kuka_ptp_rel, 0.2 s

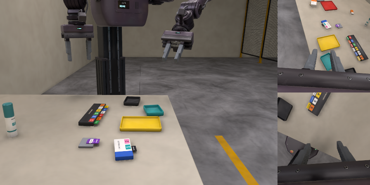R joints -23 105 13 128 -73 4 133, 349 -352 187, 1 0 -100, -1 -100 0, 64. L joints 90 21 -113 87 -15 -5 -81, 600 -109 195, 41 -68 -61, -83 -55 5, 32. Torso joints 785. Camera 1196 -629 294, -81 52 -28, 54 84 0

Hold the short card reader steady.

L: PTP_REL {A1 0.76, A2 0.33, A3 -1.55, A4 -0.65, A5 0.00, A6 4.11, A7 -4.03}
